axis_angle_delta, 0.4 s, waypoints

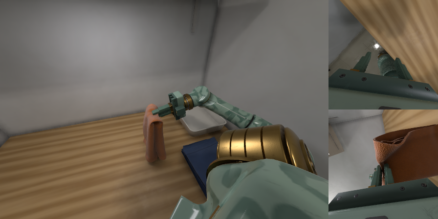R 398 -363 1022, 59 78 -22, -13 -18 -98, 9. L 439 243 939, 9 -1 -100, -2 -100 1, 67. Base. Head -54 36. Camera 147 -72 1318, 47 -66 -58, -81 -58 0

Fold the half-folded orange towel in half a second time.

right position: 1.0 1.4 -1.9; rotation: -0.97 -0.01 0.23 0.2; gripper: 0.6
left position: 0.1 0.0 -0.1; rotation: 0.96 0.17 0.21 0.5
base: 0.0 0.0 0.0
head: 0.4 0.0
